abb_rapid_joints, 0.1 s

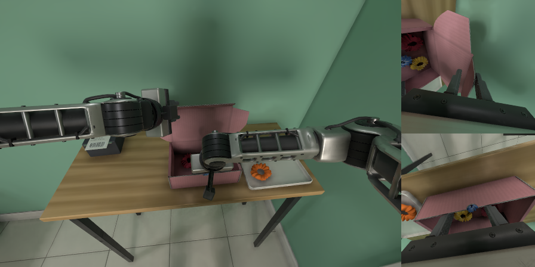R joints 67 31 -93 110 44 -81 86, 435 -83 66, 38 -1 -93, 4 100 0, 70. L joints 87 33 -96 113 26 -55 -1, 535 5 247, 77 -40 -49, 53 -3 85, 30. Torso joints 449. Base. Camera 122 -12 528, 73 -11 -68, -14 -99 0
T_ROB_R: MoveAbsJ [67.2,31.2,-92.5,110.5,44.5,-81.4,86.2], vmax, fine, tool0;
T_ROB_R: g_MoveTo 69.9;
T_ROB_L: MoveAbsJ [86.7,33.1,-96.5,113.4,26.1,-54.8,-1.0], vmax, fine, tool0;
T_ROB_L: g_MoveTo 30.2;
Set_torso [448.7];
Set_base [0.0,0.0,0.0];

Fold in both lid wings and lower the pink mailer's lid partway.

T_ROB_R: MoveAbsJ [68.2,31.9,-91.6,112.4,45.7,-82.9,86.1], vmax, fine, tool0;
T_ROB_L: MoveAbsJ [87.1,34.4,-96.2,115.7,26.2,-56.0,-0.8], vmax, fine, tool0;
